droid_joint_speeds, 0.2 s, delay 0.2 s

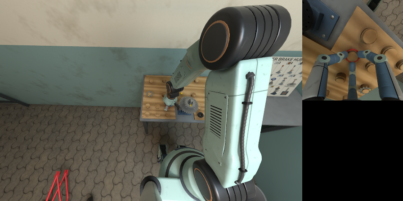R joints -14 32 125 -7 15 -75, 359 99 813, 0 0 -100, -11 99 0, 28, tips 0 -22 146, 19 11 146, -19 10 146. Torso joints 277. Base. Camera 36 212 1507, 46 2 -89, 4 -100 0

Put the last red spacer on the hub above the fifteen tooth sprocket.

[-0.03, -0.09, 0.00, 0.02, 0.09, 0.01, 0.91, 0.000, 0.000, 0.000, 0.000, 0.000, 0.000, 0.000, 0.000, 0.000, 0.000, 0.000, 0.000, 0.00]
